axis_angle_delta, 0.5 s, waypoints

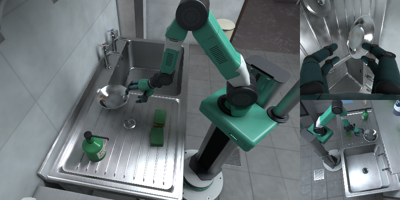R 365 -384 392, 42 -52 -75, 46 -58 67, 56, tips 18 -36 147, 18 36 147, -18 36 147, -18 -36 146. Camera 691 208 1139, -38 -52 -76, -81 58 1

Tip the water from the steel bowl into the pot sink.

position: 0.9 -1.3 -2.5; rotation: 0.14 -0.54 -0.83 0.2; gripper: 4.1; thumb: 0.0 0.9 0.0; index: 0.0 -0.8 0.0; middle: 0.0 -0.9 0.0; ring: 0.0 0.8 0.0
